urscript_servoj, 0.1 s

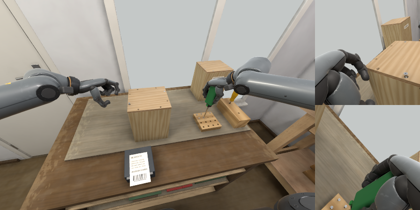R joints 31 106 -34 126 84 -45 26, 543 -337 202, 2 -3 -100, 96 29 1, 35, tips 12 21 123, 26 71 125, 6 74 124, -15 75 121. L joints 60 92 -54 128 105 -31 20, 539 126 253, -2 -46 -89, -82 52 -25, 20, tips 17 -21 108, 26 -72 109, 6 -44 75, -13 -40 67. Torso joints 633. Base. Head -8 43. Camera 133 -12 574, 73 -10 -68, -14 -99 0
servoj([0.5496, 1.8425, -0.5864, 2.1912, 1.4625, -0.7789, 0.4593]) # right
rq_move(162) # right
set_thumb([0.012, 0.021, 0.123]) # right
set_index([0.026, 0.071, 0.125]) # right
set_middle([0.006, 0.074, 0.124]) # right
set_ring([-0.015, 0.075, 0.121]) # right
servoj([1.0533, 1.6011, -0.9445, 2.2301, 1.8357, -0.5423, 0.3561]) # left
rq_move(201) # left
set_thumb([0.017, -0.021, 0.108]) # left
set_index([0.026, -0.072, 0.109]) # left
set_middle([0.006, -0.044, 0.075]) # left
set_ring([-0.013, -0.040, 0.067]) # left
set_torso([0.633])
set_base([0.000, 0.000, 0.0000])
set_head([-0.1367, 0.7486])

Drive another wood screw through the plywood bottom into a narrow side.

servoj([0.5403, 1.8416, -0.5920, 2.1964, 1.4429, -0.7682, 0.4703]) # right
rq_move(202) # right
set_thumb([0.019, 0.068, 0.102]) # right
set_index([0.024, 0.044, 0.115]) # right
set_middle([0.006, 0.058, 0.119]) # right
set_ring([-0.014, 0.067, 0.120]) # right
servoj([1.0524, 1.6029, -0.9440, 2.2315, 1.8369, -0.5411, 0.3550]) # left
set_index([0.026, -0.071, 0.109]) # left
set_ring([-0.013, -0.040, 0.066]) # left
set_base([0.000, 0.000, -0.0002])
